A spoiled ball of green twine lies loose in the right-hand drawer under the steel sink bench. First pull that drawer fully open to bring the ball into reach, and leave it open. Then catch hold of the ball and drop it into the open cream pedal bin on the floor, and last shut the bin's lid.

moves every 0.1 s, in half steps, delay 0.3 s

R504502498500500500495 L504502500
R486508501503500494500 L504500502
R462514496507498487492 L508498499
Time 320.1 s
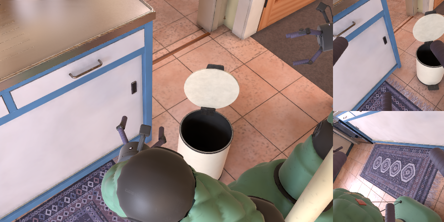C552 R604698474405532497504519598102e651616423 L492707396505529596597476503102e511609307

R432522496512496477500
R406530499517496467495
R389536504519494464500
R381540509522494462496
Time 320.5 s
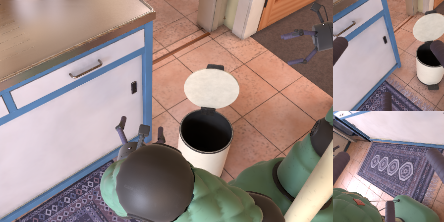C552 R599699475407536497504517598094e649614422 L491708396505529596597476503102e510609307

R376542510521494464500 L503500506
R372540512523494466496 L503500506
R369540510523492468500 L501500506
R371538508523492470496
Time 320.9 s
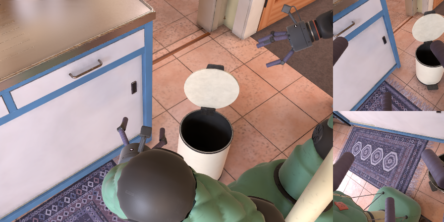C552 R581705474417555499503505600088e643610418 L492707395505529596597476502102e511609307

R371538506523490472500 L500500504
R373536506523490474497 L502500502
R373536506522488478500
R375536504522488480496
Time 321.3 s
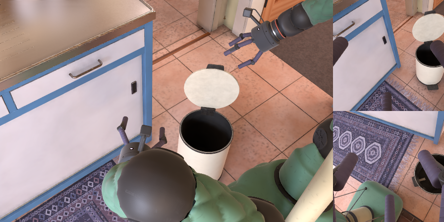C552 R559711476429570503497493600080e636609419 L492707396505529596597476503102e511609307

R377538503522488482500
R377540503522488482496
R377538504521486486500
R375538506521484488496 L504500502
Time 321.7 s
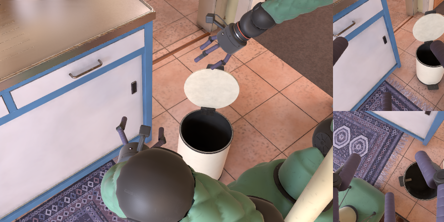C552 R537717477439579507488482598074e625611425 L492708396504529596597476503102e511609307

R375536506521482492500 L504500502
R375536504519482494497
R375536504518480498500
R373534506518480500496
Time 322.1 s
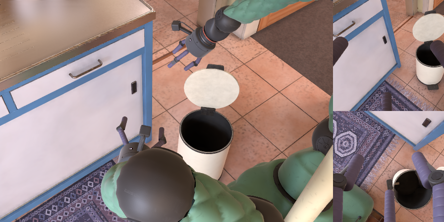C552 R515723478446583512477471593066e609614433 L492708395505529596597476503102e511609307

R371534506516478501500
R371534504516476503496
R371536504516476505500
R371534504515474507496
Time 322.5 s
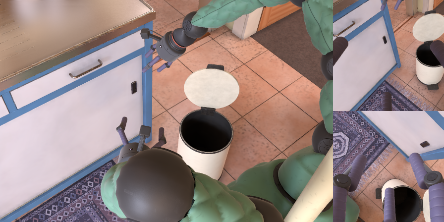C552 R493728479446583515466462586060e592620437 L492708395505529596597476503102e511609307

R373534504513472509500
R373534502513470511500
R385532501511472513500
R406526499509476513500
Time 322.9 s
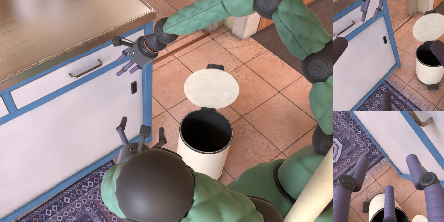C552 R470733479443581515455454577052e576631439 L492708395505529596597476503102e511609307

R438520500505484511500
R470510499503492506497
hold
R502502498500498502500
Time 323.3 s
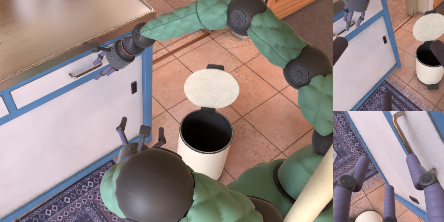C552 R451738479436576510447447566052e563644440 L492708395505529596597476503102e511609307

hold
hold
hold
hold
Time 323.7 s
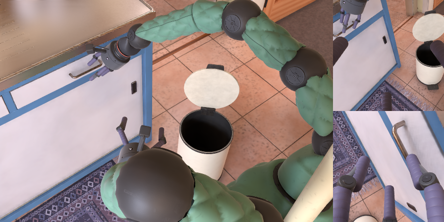C552 R448739479435575509446446565051e560647440 L492708395505529596597476503102e511609307

R500516516500500502484
R493530531
R482548544
R476556544
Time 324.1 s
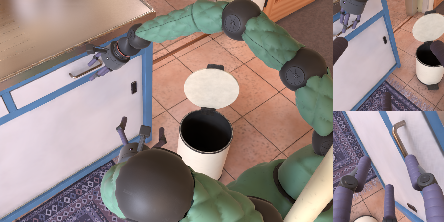C552 R448739480435575509446446565047e560648440 L492708395505529596597476503102e511609307

R473554534500500502500
R476544516
R485526505
L506498503
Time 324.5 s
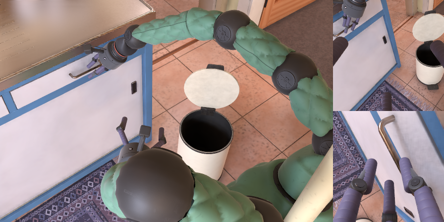C552 R444746487435575509446446565033e556657442 L492708395505529596597476503102e511609307

hold
R506500497500500502467
hold
hold
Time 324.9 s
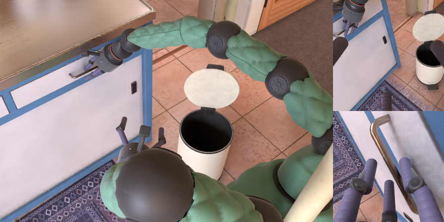C552 R440751489434575509447446565033e553666442 L492708395505529596597476503102e511609307

hold
R507502495
hold
hold
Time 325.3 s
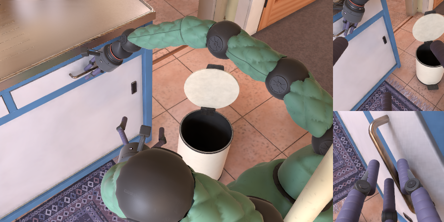C552 R440750489434574510448445565020e553666442 L492707395505529596597476503102e511609307

hold
R518508480498500498500
R531508465496500498500
R549508444494500495500
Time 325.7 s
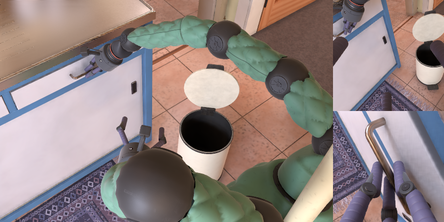C552 R440750489434574510447445565016e553666442 L492707395505529596597476503102e511609307

R563508428492500495500
R577510413490500495500
R586510402489500493500
R594512394487500493500
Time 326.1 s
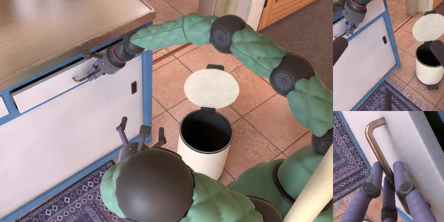C552 R444750484435576509447446565016e555661442 L492707396505529596597476503102e511609307

R601514391487498493500
R603514389487498493500
R603516389487498493500
R601516391489498493500 L504500504
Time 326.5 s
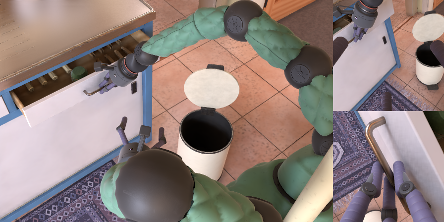C552 R457750468438578507445451567016e561648439 L492707395505529596597476502102e511609307

R599516391489500493500
R598516393489500493500
R596514395489500493500
R589514404489500493500
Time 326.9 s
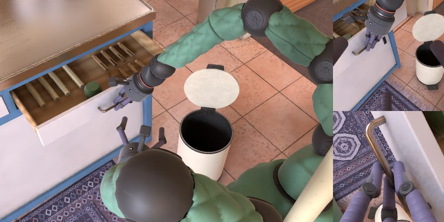C552 R470750452441581503443456569016e570639433 L492707396505529596597476502102e511609307

R580514415488500495500
R564514434490500495500
R551514453
R535514471
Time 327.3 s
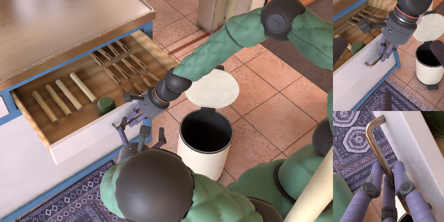C552 R484750434444583499441462571016e579634425 L492707395505529596597476502102e511609307

hold
hold
hold
hold
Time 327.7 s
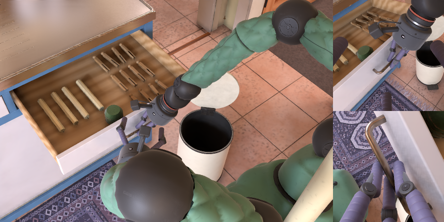C552 R490750427445584497441464572016e585633420 L492708395505529596597476503102e511609307

R517514490496500498514
R519514490
hold
hold
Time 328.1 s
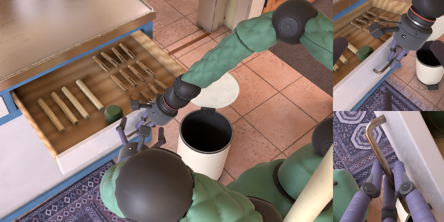C552 R490750427445584497441464572016e585633420 L491708396505529596597476503102e511609307

hold
hold
R510504499498500502503
R522482498 L504500504
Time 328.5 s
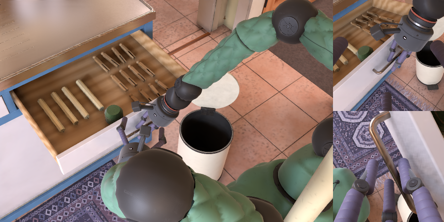C552 R491751426446584496440466572030e584632421 L492707395505529596597476503102e511609307

R530456501494500499504
R524430500486500499500
R506418499474500498508e467432535
R486412503466502495500e461448530
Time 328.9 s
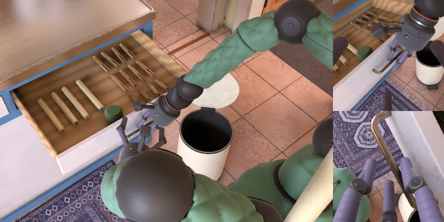C552 R492749426446584495440466573036e586632420 L492708396505529596597476503102e511609307

R471408511461506492514
R459418532461512490500
R446432557463518488517
R441462577467524485500
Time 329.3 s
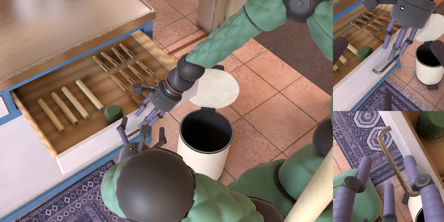C552 R492734427447583483441478577047e588620424 L492707396505529596597476503102e511609307

R440494585470524481512 L504500502
R450530578470522477500
R462560567468518477505
R473574550470512479500
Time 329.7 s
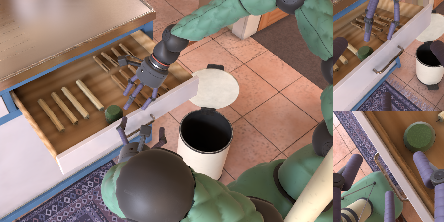C552 R482724436451582472449499586072e584619429 L492707396505529596597476503102e511609307

R485574535476508482500
R494554520483504488500
R501530508
hold
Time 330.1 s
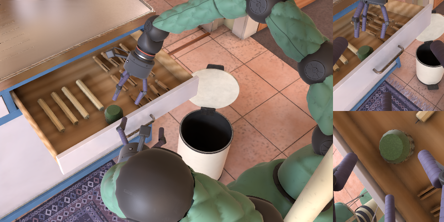C552 R475733447459582461459522588081e572632438 L492708396505529596597476503102e511609307

hold
hold
R504500500500500500500
hold
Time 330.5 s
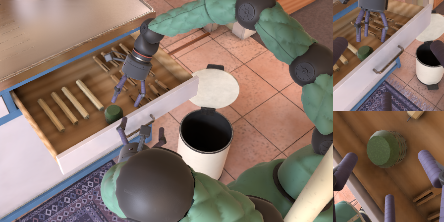C552 R474738449462582457461528588081e567640441 L492708395505529596597476503102e511609307

R502502500
hold
hold
hold
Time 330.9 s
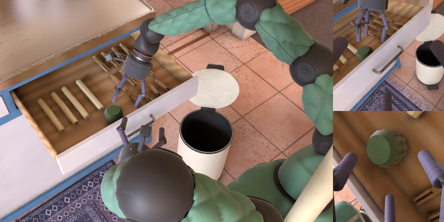C552 R474738449462582457461528588081e568640441 L492708395505529596597476503102e511609307

hold
R504500498
R506500499
hold
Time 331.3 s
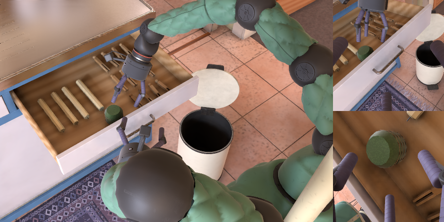C552 R474738449462582457461528588081e567641441 L492708395505529596597476503102e511609307

hold
hold
R493518489
R482538478
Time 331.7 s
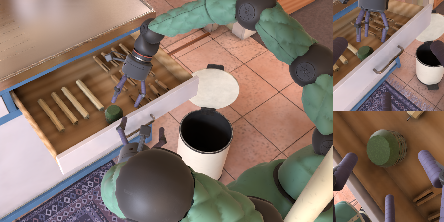C552 R474738449462582457461528588081e568640441 L492708395505529596597476503102e511609307

R473556469498500500500
R471560467
R477556470
R483548472500500500460
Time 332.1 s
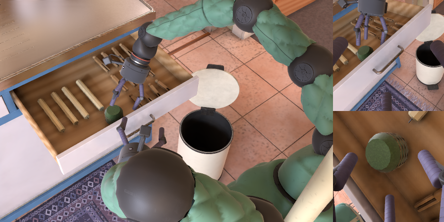C552 R472742447462582456461529587081e566642441 L492708395505529596597476503102e511609307

R490532481500500500460
R495518489500500500460
hold
R504502498500500502460
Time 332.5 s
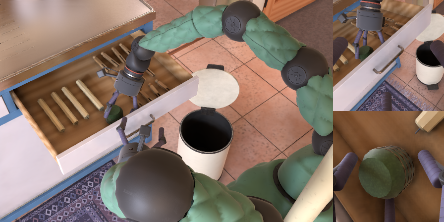C552 R467751442463582456461529587081e560648440 L492708395505529596597476503102e511609307

R506504499500500500460
R506504499500500500490
R506504499500500500490
R504504498500500500490
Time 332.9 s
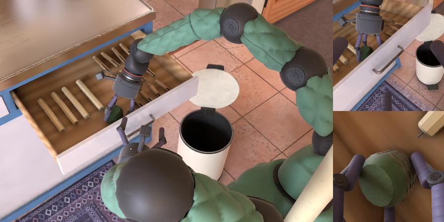C552 R466752441462581456461529587064e559650440 L492707395505529596597476503102e511609307

R504504498500500500490
hold
hold
hold
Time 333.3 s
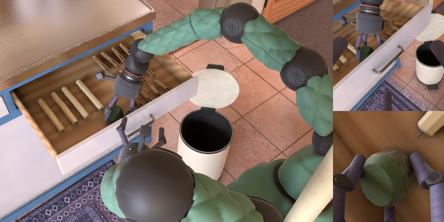C552 R467752441462581456461529587062e559650440 L492708395505529596597476503102e511609307

R506504499
hold
hold
R517480512
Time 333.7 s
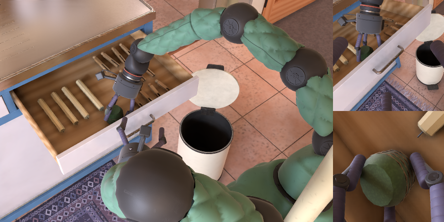C552 R467752441462581456461529587062e559650440 L492708395505529596597476503102e511609307

R530452527
R542418544502500500500
R551400553
R559396560500500500500
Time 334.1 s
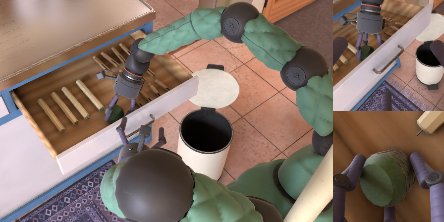C552 R468751442462582456461529587062e560650440 L492708395505529596597476503102e511609307

R568402565498504500500
R584422570498508500500
R600448572498514498500
R612468571498520498500
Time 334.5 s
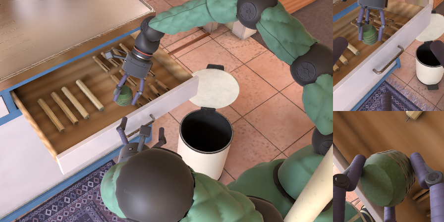C552 R476734451462582457462528588062e568640441 L492708395505529596597476503102e511609307

R618478565496526498500
R623480562496530498500
R627482558496530498500
R627482556498532498500
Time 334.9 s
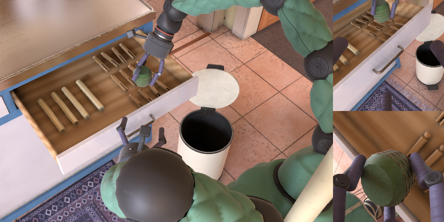C552 R492725463458582460470529591061e582631444 L492708395505529596597476502102e511609307

R630486552496534498500
R630490550496536496500
R630498552496538496500
R624516554496540496500
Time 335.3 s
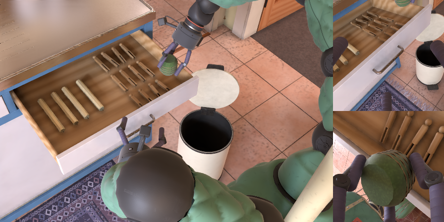C552 R513721473452581467488531594061e598625444 L492708395505529596597476502102e511609307

R618538553494542497500
R604568552494542497500
R588592550496542498500
R566612544496540498500
